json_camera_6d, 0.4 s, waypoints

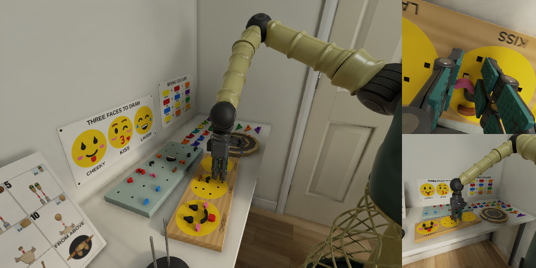R 70 147 736, -1 90 43, -28 41 -87, 26. Base. Camera 510, 0 -90 -43
{"arm": {"position": [0.070, 0.147, 0.736], "rotation": [0.960, 0.126, -0.248, -0.279, 0.409, -0.869], "gripper": 0.026}, "base": [0.000, 0.000, 0.000]}

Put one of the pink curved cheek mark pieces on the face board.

{"arm": {"position": [0.071, 0.151, 0.738], "rotation": [0.960, 0.127, -0.249, -0.279, 0.410, -0.868], "gripper": 0.018}, "base": [0.000, 0.000, 0.000]}
